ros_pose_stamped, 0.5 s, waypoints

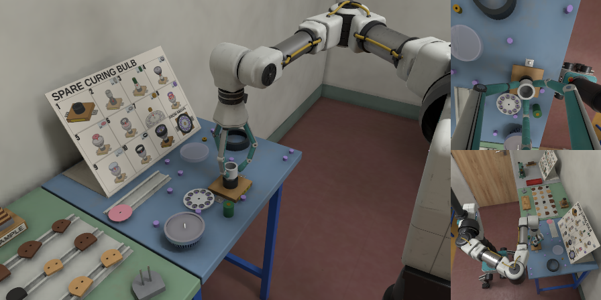R 496 -98 67, 0 0 -100, -94 33 0, 33, tips 0 -22 199, 21 11 199, -20 12 199. Base. Camera 100 528 644, 45 -69 -57, -83 -55 0
pose: {position: {x: 0.4962, y: -0.0983, z: 0.0673}, orientation: {x: 0.577, y: -0.817, z: -0.001, w: 0.001}}
gripper: {position: 0.0334}
thumb: {thumb_x: 0.0000, thumb_y: -0.0221, thumb_z: 0.1993}
index: {index_x: 0.0210, index_y: 0.0112, index_z: 0.1993}
middle: {middle_x: -0.0200, middle_y: 0.0119, middle_z: 0.1990}
base: {forward: 0.0000, left: 0.0000, turn_left: 0.000}

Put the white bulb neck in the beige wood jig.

pose: {position: {x: 0.4948, y: -0.0982, z: 0.0662}, orientation: {x: -0.039, y: -0.999, z: 0.000, w: 0.001}}
gripper: {position: 0.0186}
thumb: {thumb_x: 0.0000, thumb_y: -0.0184, thumb_z: 0.1988}
index: {index_x: 0.0152, index_y: 0.0102, index_z: 0.1973}
middle: {middle_x: -0.0160, middle_y: 0.0089, middle_z: 0.1982}
base: {forward: -0.0002, left: 0.0000, turn_left: 0.000}
